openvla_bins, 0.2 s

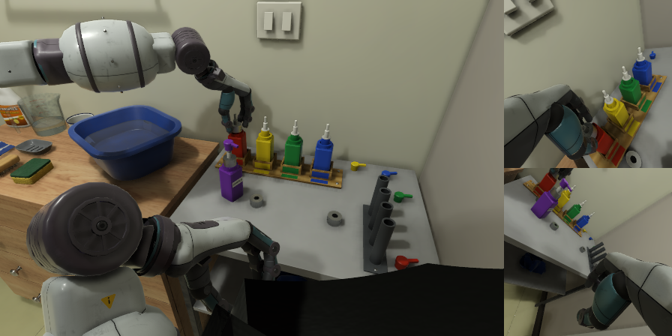R -12 186 428, 37 85 38, 68 -52 52, 50, tips 22 23 154, 30 93 155, 6 93 154. L -46 -132 844, 3 83 56, -68 42 -60, 32, tips 22 -30 153, 30 -85 155, 6 -79 154. Base. Camera 1306, -2 -82 -57

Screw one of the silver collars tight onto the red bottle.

128 128 128 128 128 128 107 128 128 128 128 128 128 128 128 128 128 128 128 126 79 95 67 128 128 128 128 128 128 128 128 128 128 128 128
